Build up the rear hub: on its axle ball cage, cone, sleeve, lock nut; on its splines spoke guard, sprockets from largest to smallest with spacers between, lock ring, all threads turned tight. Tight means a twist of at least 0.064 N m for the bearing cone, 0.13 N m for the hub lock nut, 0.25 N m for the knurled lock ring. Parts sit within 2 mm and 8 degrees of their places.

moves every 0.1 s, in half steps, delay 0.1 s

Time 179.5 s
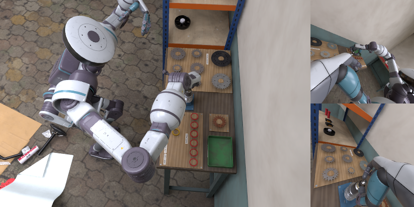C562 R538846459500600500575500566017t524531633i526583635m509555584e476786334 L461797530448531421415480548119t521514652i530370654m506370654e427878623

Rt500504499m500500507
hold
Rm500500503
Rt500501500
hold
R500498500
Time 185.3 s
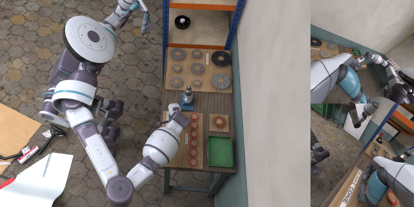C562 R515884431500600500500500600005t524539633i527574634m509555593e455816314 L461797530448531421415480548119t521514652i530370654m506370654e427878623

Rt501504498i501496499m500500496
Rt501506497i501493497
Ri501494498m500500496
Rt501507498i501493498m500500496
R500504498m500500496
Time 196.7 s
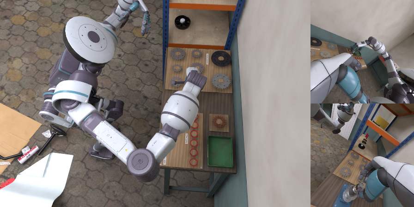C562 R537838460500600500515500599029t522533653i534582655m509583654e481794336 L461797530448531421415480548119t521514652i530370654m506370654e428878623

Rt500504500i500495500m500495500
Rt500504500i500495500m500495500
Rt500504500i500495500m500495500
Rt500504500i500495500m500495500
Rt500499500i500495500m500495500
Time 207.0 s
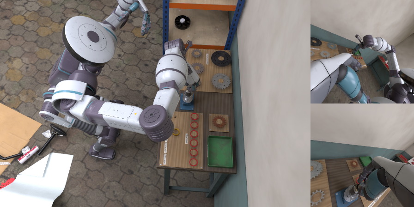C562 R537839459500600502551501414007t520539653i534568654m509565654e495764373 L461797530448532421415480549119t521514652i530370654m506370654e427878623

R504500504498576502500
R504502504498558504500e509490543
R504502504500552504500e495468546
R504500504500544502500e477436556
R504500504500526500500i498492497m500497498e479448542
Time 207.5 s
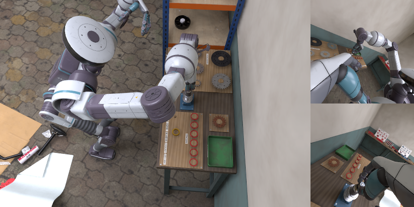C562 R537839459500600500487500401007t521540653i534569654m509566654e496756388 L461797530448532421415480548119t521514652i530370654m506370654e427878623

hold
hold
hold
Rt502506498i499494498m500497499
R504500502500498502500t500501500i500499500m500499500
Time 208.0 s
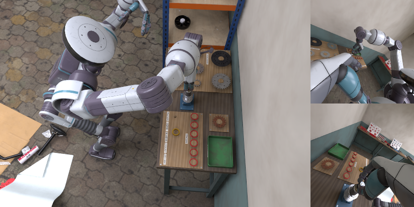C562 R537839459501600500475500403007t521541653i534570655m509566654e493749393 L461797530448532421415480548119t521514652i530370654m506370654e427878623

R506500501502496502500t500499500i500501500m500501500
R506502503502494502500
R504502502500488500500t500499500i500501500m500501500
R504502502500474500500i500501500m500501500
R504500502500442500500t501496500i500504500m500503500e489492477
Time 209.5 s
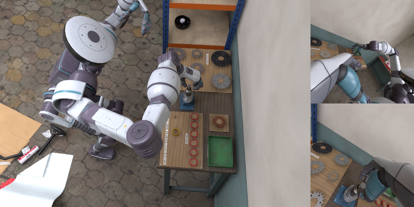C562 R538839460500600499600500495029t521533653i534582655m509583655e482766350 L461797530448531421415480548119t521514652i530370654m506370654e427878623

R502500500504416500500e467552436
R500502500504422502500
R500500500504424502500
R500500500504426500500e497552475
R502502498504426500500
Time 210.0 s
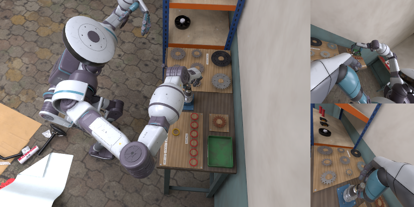C562 R537839460500600498575501566028t521533653i534582655m509583655e475779336 L461797530448531421415480548119t521514652i530370654m506370654e427878623

R502500498502426502500
R500502500502426504500
R500502502502438502500e528548515
R500502502502466502500
hold
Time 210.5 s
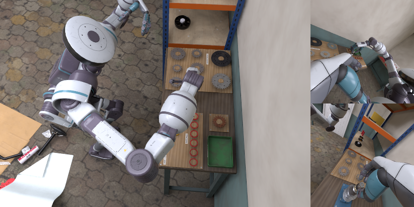C562 R538839460501600500520500598028t521534653i534582655m509583655e480793335 L461797530448532421415480548119t521514652i530370654m506370654e427878623

hold
hold
Rt500502500i500496500m500497500
Rt500504500i500494500m500494500
Rt500504500i500494500
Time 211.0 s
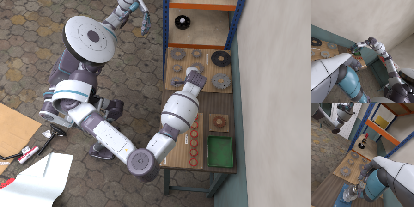C562 R537839460500600500516500599028t521534653i534582655m509582655e481794336 L461797530448531421415480548119t521514652i530370654m506370654e427878623

Rt500504501i500494500m500494500
Rt500499500i500494500m500494500
Ri500494500m500494500
Ri500493500m500494500
Ri500493500m500494500
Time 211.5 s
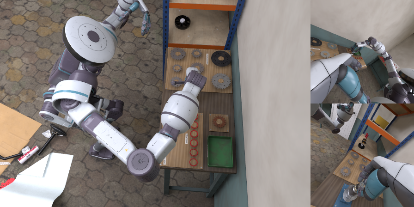C562 R537839460500600500516500599016t521536653i534572655m509573655e481794336 L461797530448531421415480548119t521514652i530370654m506370654e427878623

Rm500494499
Rt500503500i499497499m500499499
Rt501507499i498497498m500499499
hold
R500500498500510500500i499496498m500499499
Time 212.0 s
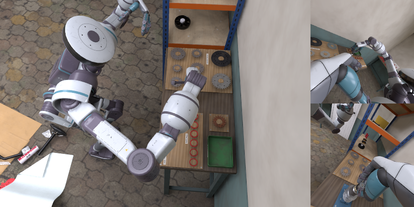C562 R537839460500600500516500599011t521536653i534567655m509567654e481794336 L461797530448531421415480548119t521514652i530370654m506370654e427878623

R502500500500538500500t501506498i499495498m500498499
R502498500500564500500t501507498i499494498e471444489
R500498500500574500500t501508498
R500498500500572498500t502509498m499497499
R500498500500572498500t502510498i499494498m499496498e491462505
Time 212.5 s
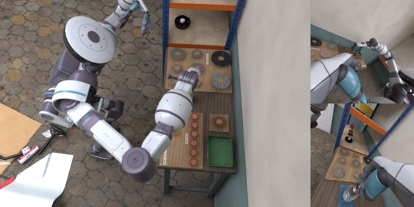C562 R538839460499600500552501585009t520537653i534567655m509567654e476785334 L461797530448531421415480548119t521514652i530370654m506370654e428878623

R500500500500576500500t503511498e516506514
R500500502500580500500t503512498i498493498m500495498e538542521
R500500502498586498500i498493498
R500500502498592498500
R500500504498596500500
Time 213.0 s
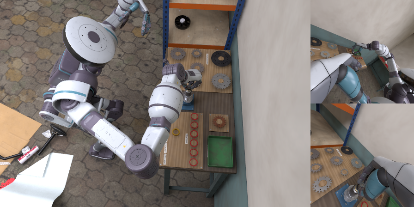C562 R538839459499600501595501530008t519538653i534566655m509567654e481784339 L461797529448532421415480548119t521514652i530370654m506370654e428878623

R500500504498598500500e554456591
R500502504496596502500e553452601
R500500504496594502500t505512497i499495498m499494497e544446604
R499500506496594502500e536444605
R500502504496596502500e524434605
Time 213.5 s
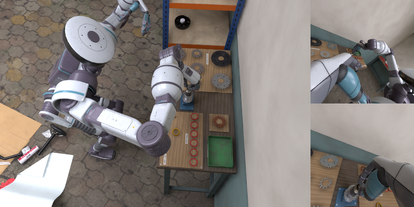C562 R538839459500600502579501439007t520538653i534565655m509568654e494771365 L461797530448532421415480548119t521514652i530370654m506370654e427878623

R500500504496598502500e512424606
R500498504496598502500e507434597
R500498504498588502500e509464576
R500500504498568502500
R502500502500554502500e504484539
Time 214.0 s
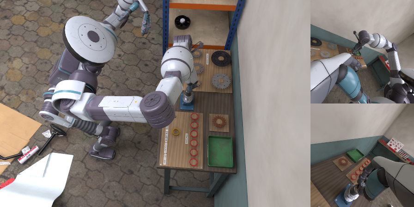C562 R537839459501600501507501400006t521541653i534565654m509568655e496759385 L461797530448532421415480548119t521514652i530370654m506370654e427878623

R502500504500550504500e484448550
R500498504500538502500e476436552
R502498504
Rt501508498m500491496
hold
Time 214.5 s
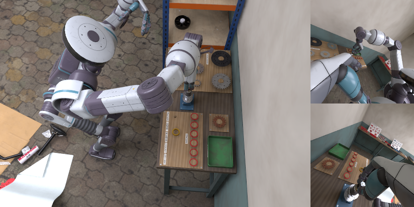C562 R537839459501600500476500403005t521541652i534566655m509568655e493750393 L461797530448531421415480548119t521514652i530370654m506370654e427878623

Rt501507498m500493496
Rt501504499i499498499m499497498
Rt500501500i500501500m499500500
Rt500499500m499500500
R502498502500496502500i500501500m500501500
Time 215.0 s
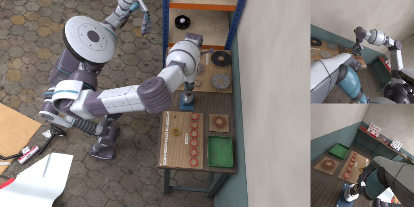C562 R537839459500600500476500403007t521540653i534567655m508570655e493750393 L461797530448531421415480548119t521514652i530370654m506370654e427878623

R500500502500490502500t500499500i500501500
R500500502500482500500t500498500i500502500m501501500
R502500500502456500500t500495500i500506500m501506500e488490484
R502500500500424500500t500491500i501513500m501513499
R502498500500402500500i499516499m500514498e476490445
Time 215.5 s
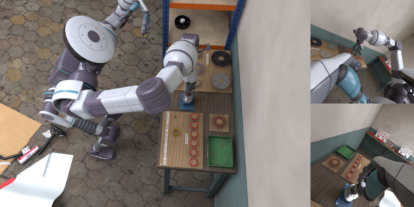C562 R538839459500600500509500400019t521535653i534573655m509577655e491748389 L461797530448531421415480548119t521514652i530370654m506370654e427878623

R500500500500394500500i499510499m500509499e482514417
R498500500502392498500t501499500i499503500m500502500e489548392
R500502500502394498500t501501501m500498501e493578374
R502500500502394498500t500502501
R500502500502394498500t500503500
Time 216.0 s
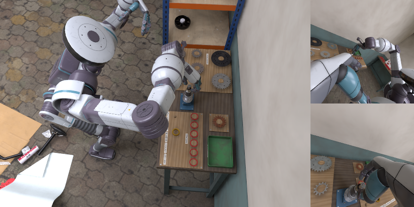C562 R538839460499600499582500443032t521531653i534583655m509584654e488756369 L461797530448531421415480548119t521514652i530370654m506370654e427878623

R498500500502396498500t500502500m500499500e455556388
R498500500502400500500e452552396
R500500498504406500500
R500500498504414500500e464556427
R500502498504420500500
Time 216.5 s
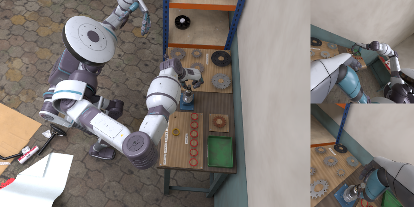C562 R538839460500600498595501530029t521533653i534582655m509583654e479770344 L461797530448531421415480548119t521514652i530370654m506370654e427878623

R500500500504422500500
R500502500504424502500e493552471
R500502500502426502500
R502500500502428502500
R502502500502428502500e522560501
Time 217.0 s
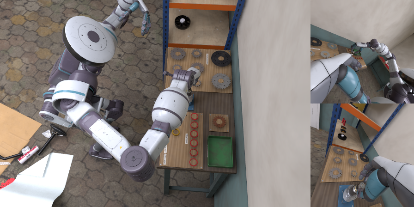C562 R537839460501600498553501585029t521533653i534582655m509583654e476783334 L461797530448531421415480548119t521514652i530370654m506370654e427878623

R500502500502430502500
R500500500502454502500
R500500502502482504500
hold
hold
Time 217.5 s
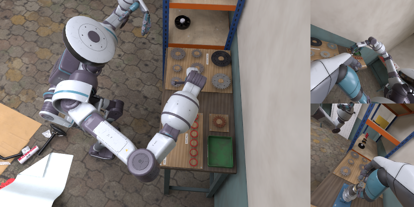C562 R538839460500600500515500599029t521533653i534582655m509583654e481794336 L461797530448531421415480548119t521514652i530370654m506370654e428878623

R500500500500500500500t500502500i500498500m500499500
Rt500505500i500495500m500495500
Rt500505500i500495500
Rt500505500i500495500m500495500
Rt500500499i500495500m500495500
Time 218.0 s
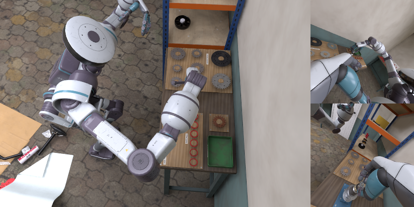C562 R537839460500600500515500599020t522537654i534578655m509578655e481794336 L461797530448531421415480548119t521514652i530370654m506370654e427878623

Rt500499500i500495500m500495500
Rt500499500i500494500m500495500
Ri500494500m500495500
Ri500494500m500495500
Ri500494500m500495500
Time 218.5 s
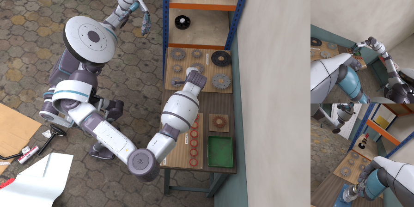C562 R537839460500600500515500599013t521536654i534570655m509570655e481794336 L461797530448531421415480548119t521514652i530370654m506370654e427878623

Ri500499500m500495500
Rt500505499i499497499m500499499
Rt501509498i499496498m500499499
Ri499495498
R500500500500504500500t501506498e496494498
R500500500500528500500e483472490
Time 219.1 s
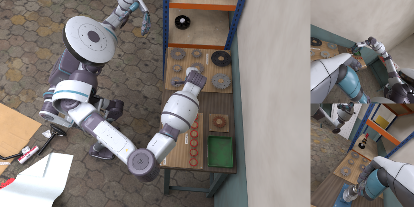C562 R537839460500600500515500599009t521538653i534568655m509567654e481794336 L461797530448531421415480548119t521514652i530370654m506370654e427878623

R502500500500556500500t501507498m500499499
R500498500500570500500t501509498i498494498m500498499
R500498500500572500500t502510498e476440497
R500498500500572498500t503511498i498493498m499497499
R500500502500574498500m499497498e505488509
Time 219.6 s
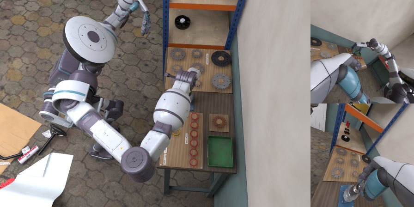C562 R538839460499600499559501581008t520539653i534568655m509566654e476783334 L461797530448531421415480548119t521514652i530370654m506370654e427878623

R500500500500578498500t503511497i499493497e532540518
R502500500500582500500e545538531
R502500502498590500500
R500500502498596500500e548458574
R500498502496598498500
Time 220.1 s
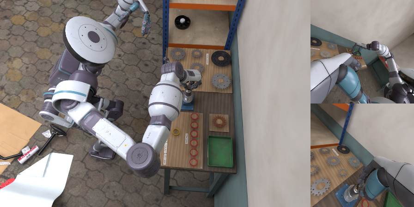C562 R538840459499600501598501520006t520539653i534567654m508566653e482784341 L461797529448532421415480548119t521514652i530370654m506370654e428878623

R502498502496596500500e553456597
R502500502496596502500e546446602
R502500502496594502500e538444603
R502500504496596502500e526432604
R502500502496598502500e518434601
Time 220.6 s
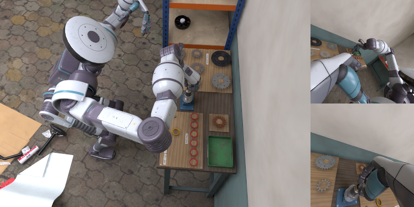C562 R537840459500600502578501437006t520540652i534566654m508566653e493772363 L461797530448532421415480548119t521514652i530370654m506370654e428878623

R500498502496598502500e511438596
R502500502498592502500e506450583
R502500502498576502500
R502500502498560502500e507488543
R502500502500552504500t504509498m500495498e495468546
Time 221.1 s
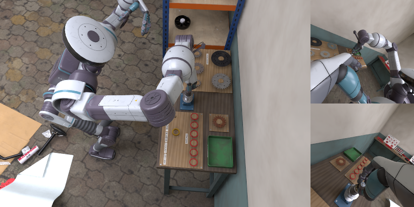C562 R537839459501600501506501400005t520541652i534566654m508567653e496759384 L461797530448532421415480548119t521514652i530370654m506370654e427878623

R502500504500544502500e477436556
R502498502500526502500e479448540
hold
hold
hold
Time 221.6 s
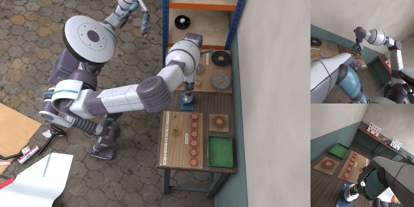C562 R537839459501600500475500403005t521541652i534567654m508568654e493749393 L461797530448531421415480548119t521514652i530370654m506370654e427878623

Rt502507498i498495498m500496498
R502500502500498500500t501504499i499498499m500498499
R502500502500496500500t500500499i500501500m500501500
R502500502500494502500t500499500
R502500500500488502500m500501500
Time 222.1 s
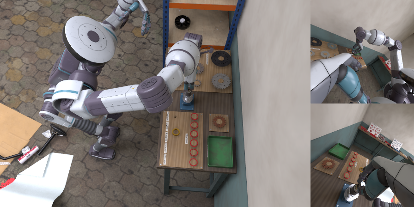C562 R537839459501600500477500403007t521541652i534568654m508568654e493749393 L461797530448531421415480548119t521514652i530370654m506370654e427878623

R502500500500476502500t500499500i500501500m500501500
R502500502502442500500t500498500i500502500m500502500e489494477
R502500502502410500500t500494500i500507500m500507500
R502500500500396500500t500491501i500515500m501514500e475494437
R502500500500394500500t501493501i500512500m501515500e484526410
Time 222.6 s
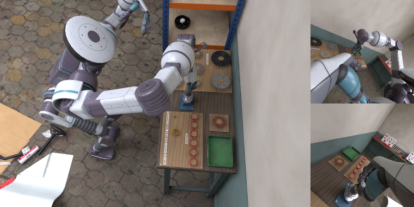C562 R537839459500600500517500401013t521537652i534570654m508572654e491748388 L461797530448531421415480548119t521514652i530370654m506370654e428878623

R500500502500394500500t501497500m501508500e498572381
R500502500502394498500t500501500i499502500m500501500
R500502496502394498500t500502500m500497500
R498500500502396498500
R496500502502398500500e454554392
